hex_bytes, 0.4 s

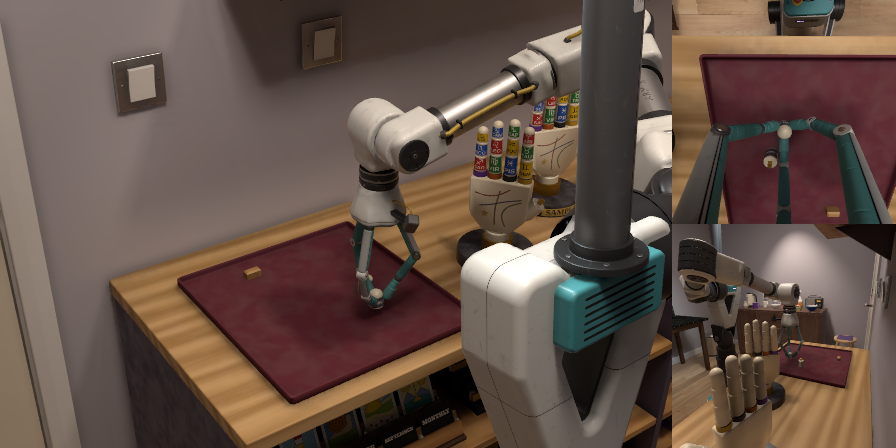R 61 830 1229, 0 100 0, -100 0 -7, 16, tips 0 -14 197, 13 7 198, -14 8 198. Base. Camera 873, 0 49 87, 100 1 0

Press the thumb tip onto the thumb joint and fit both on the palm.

5038A75EA800800800FD3800800800800800800800800800800800800
